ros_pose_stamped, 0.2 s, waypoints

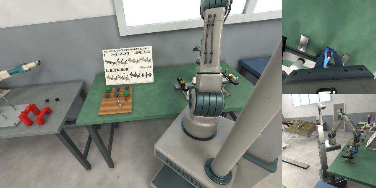R 240 -460 924, 0 0 -100, -22 -98 0, 29. Base. Camera -33 451 1451, 56 -54 -63, -74 -66 -9
pose: {position: {x: 0.2395, y: -0.4599, z: 0.9239}, orientation: {x: 0.994, y: -0.108, z: 0.001, w: 0.002}}
gripper: {position: 0.0289}
base: {forward: 0.0000, left: 0.0000, turn_left: 0.000}

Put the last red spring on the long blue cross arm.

pose: {position: {x: 0.2491, y: -0.4516, z: 0.9650}, orientation: {x: 0.994, y: -0.111, z: -0.001, w: 0.000}}
base: {forward: 0.0000, left: -0.0002, turn_left: 0.000}
